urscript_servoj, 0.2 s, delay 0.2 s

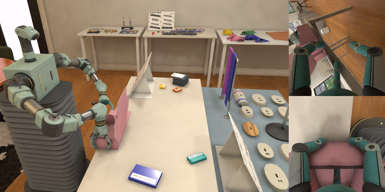R joints 76 36 -96 101 -135 99 67, 480 -187 20, 0 -6 -100, -86 52 -3, 68, tips 0 -43 146, 37 22 146, -34 21 146. L joints 19 68 -61 109 -57 25 97, 375 208 -17, 33 -80 -50, -37 38 -85, 74, tips 0 45 147, 39 -22 146, -39 -22 147. Torso joints 348. Base. Camera 896 -1203 942, -13 86 -48, 99 14 -2
servoj([1.3346, 0.6369, -1.6673, 1.7585, -2.3572, 1.7216, 1.1733]) # right
rq_move(133) # right
set_thumb([0.000, -0.043, 0.146]) # right
set_index([0.037, 0.022, 0.146]) # right
set_middle([-0.034, 0.021, 0.146]) # right
servoj([0.3373, 1.1847, -1.0639, 1.9074, -0.9956, 0.4323, 1.7014]) # left
rq_move(122) # left
set_thumb([0.000, 0.045, 0.147]) # left
set_index([0.039, -0.022, 0.146]) # left
set_middle([-0.039, -0.022, 0.147]) # left
set_torso([0.348])
set_base([0.000, 0.000, 0.0000])

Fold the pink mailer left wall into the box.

servoj([1.3266, 0.6174, -1.6888, 1.7394, -2.3743, 1.7287, 1.1814]) # right
rq_move(108) # right
set_thumb([0.000, -0.042, 0.147]) # right
set_middle([-0.054, 0.028, 0.149]) # right
servoj([0.4416, 1.1829, -1.0213, 1.9328, -1.0464, 0.5553, 1.5700]) # left
rq_move(108) # left
set_thumb([0.000, 0.049, 0.147]) # left
set_index([0.042, -0.024, 0.146]) # left
set_middle([-0.042, -0.025, 0.147]) # left
set_base([0.000, 0.000, 0.0001])
